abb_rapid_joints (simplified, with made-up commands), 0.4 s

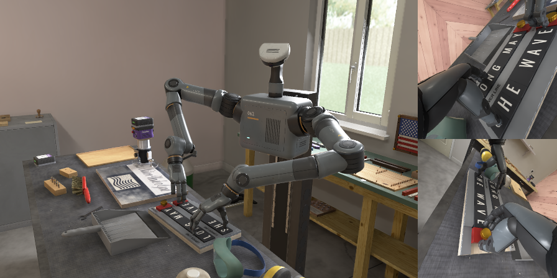R joints 90 87 -122 133 48 -17 35, 458 -167 52, 0 0 -100, 61 79 0, 35, tips 16 21 123, 26 72 125, 6 72 125, -13 40 66. L joints 57 63 -68 102 -114 42 -160, 543 80 44, 2 -1 -100, -80 60 -2, 96, tips 17 8 122, 29 -106 123, 6 -107 125, -18 -107 121. Torso joints 720. Base. Camera 1368 845 674, -70 -66 -27, -69 73 1
T_ROB_R: MoveAbsJ [89.5,87.1,-122.3,133.5,47.7,-16.6,34.7], v10, fine, tool0;
T_ROB_R: g_MoveTo 34.5;
T_ROB_R: Set_thumb [16.4,21.2,123.4];
T_ROB_R: Set_index [25.8,72.2,124.6];
T_ROB_R: Set_middle [5.6,72.4,124.9];
T_ROB_R: Set_ring [-13.1,40.0,66.5];
T_ROB_L: MoveAbsJ [57.5,62.7,-68.1,101.6,-114.1,42.0,-160.3], v10, fine, tool0;
T_ROB_L: g_MoveTo 96.0;
T_ROB_L: Set_thumb [17.5,8.1,122.2];
T_ROB_L: Set_index [29.1,-106.0,123.5];
T_ROB_L: Set_middle [5.6,-107.1,124.6];
T_ROB_L: Set_ring [-18.0,-107.0,121.0];
Set_torso [719.9];
Set_base [0.0,0.0,0.0];

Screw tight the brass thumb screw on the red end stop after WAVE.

T_ROB_R: MoveAbsJ [89.7,86.8,-122.4,133.2,48.1,-16.5,34.6], v10, fine, tool0;
T_ROB_R: g_MoveTo 21.1;
T_ROB_R: Set_thumb [16.4,26.3,123.4];
T_ROB_R: Set_index [25.7,66.0,124.6];
T_ROB_R: Set_middle [5.6,65.0,124.9];
T_ROB_R: Set_ring [-13.2,40.0,66.6];
T_ROB_L: MoveAbsJ [57.5,62.0,-68.6,100.5,-113.4,42.4,-161.1], v20, fine, tool0;
T_ROB_L: Set_thumb [17.5,7.1,122.5];
T_ROB_L: Set_middle [5.6,-106.1,125.3];
